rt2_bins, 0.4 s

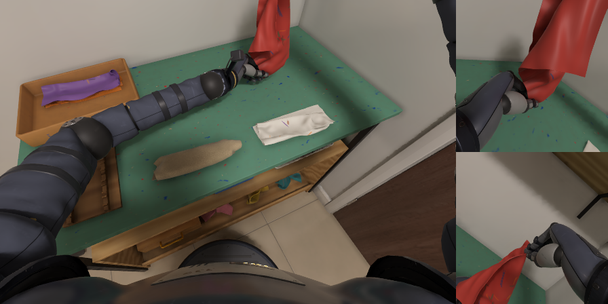R 698 -134 1127, 42 32 -85, 69 49 53, 0, tips 15 47 123, 22 51 126, 5 43 123, -12 47 122, -28 49 109. L 679 -119 848, 17 -87 -46, -98 -10 -17, 0, tips 14 -44 125, 22 -53 126, 2 -46 125, -12 -46 122, -28 -49 109. Base. Head 0 58. Camera 119 0 1261, 53 0 -85, 0 -100 0

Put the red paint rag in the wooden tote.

0 128 127 127 128 128 126 255 128 128 128 128 128 128 128 128 128 128 128 128 128 128 128 124 136 130 130 128 128 255 128 128 128 128 128 128 128 128 128 128 128 128 128 128 128 128 128 128 128 128
